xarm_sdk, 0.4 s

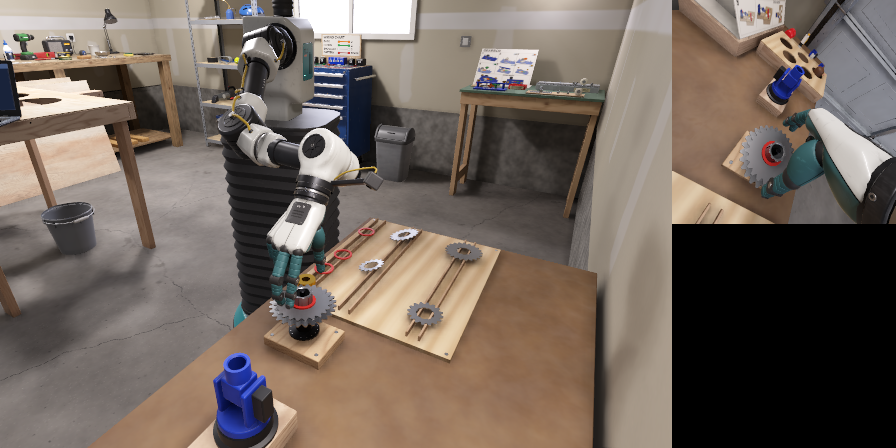R 343 -756 911, 1 -1 -100, -19 -98 1, 96, tips 15 -9 124, 23 104 125, 6 103 125, -10 40 66, -22 39 59. Base. Camera 559 -1279 1300, -26 86 -44, 96 29 0
arm.set_servo_cartesian([342.6, -756.0, 910.7, 179.6, -0.6, -11.1])
arm.set_gripper_position(850)
arm.move_thumb(15.2, -9.5, 123.7)
arm.move_index(23.5, 103.6, 124.9)
arm.move_middle(6.2, 102.5, 125.1)
arm.move_ring(-10.1, 40.3, 66.0)
arm.move_little(-21.7, 39.0, 59.3)
base.move(0.0, 0.0, 0.0)

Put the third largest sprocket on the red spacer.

arm.set_servo_cartesian([363.4, -724.6, 920.4, 172.9, -8.6, -1.4])
arm.move_thumb(15.3, -8.7, 124.0)
arm.move_index(23.5, 103.1, 125.1)
arm.move_middle(6.1, 101.9, 125.2)
arm.move_ring(-10.2, 40.5, 65.7)
arm.move_little(-21.4, 39.0, 59.4)
base.move(0.2, -0.1, 0.0)
